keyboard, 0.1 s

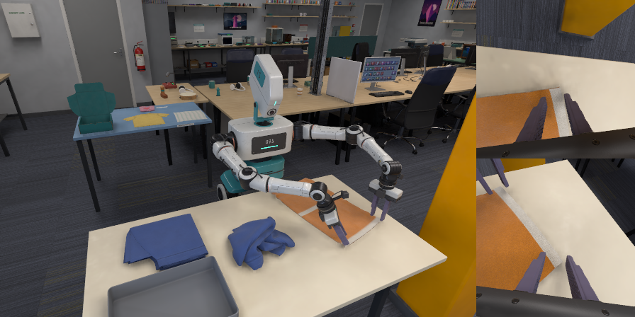R 457 835 898, 52 85 -8, -16 0 -99, 43. L 669 840 1054, 0 100 0, 61 0 -79, 37. Base. Camera 1635, 0 46 89, 100 -1 0

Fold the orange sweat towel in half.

R> d2 f3 L> d1 f4 s1
